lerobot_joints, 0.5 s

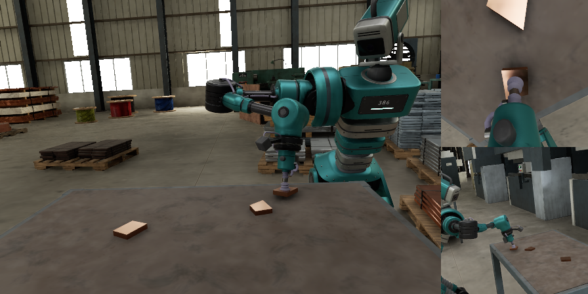R joints 13 96 6 138 69 -75 -93, 395 -360 860, 26 -13 -96, -54 -84 -3, 0. Torso joints 353. Camera 1122 -508 1127, -98 1 -20, 2 100 -5
{"j1.pos": 12.6, "j2.pos": 95.7, "j3.pos": 6.4, "j4.pos": 138.2, "j5.pos": 68.6, "j6.pos": -75.4, "j7.pos": -93.5, "grip.pos": 0, "t1.pos": 353.2}

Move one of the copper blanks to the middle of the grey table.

{"j1.pos": 20.1, "j2.pos": 94.1, "j3.pos": 9.0, "j4.pos": 136.3, "j5.pos": 75.7, "j6.pos": -82.1, "j7.pos": -98.5, "grip.pos": 0, "t1.pos": 353.3}
